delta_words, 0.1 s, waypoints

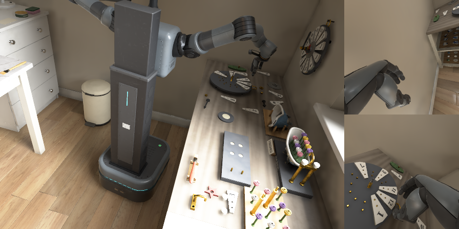R 609 623 1372, 1 100 0, 26 0 97, 40, tips 17 19 124, 26 75 125, 6 75 125, -13 40 67. L -194 578 1818, 0 100 1, -78 1 -62, 40, tips 17 -18 124, 26 -75 125, 6 -75 125, -13 -40 67. Base. Camera 1530, 9 60 80, 99 -15 0

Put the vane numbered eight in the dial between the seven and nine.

R right 26 up 2 near 20 cw 24 tipright 1 open 1t500500500i500500500m500500500r500500499 L right 0 tipaway 0 open 1t500500500i500500500m500500500r500499500 B500500500
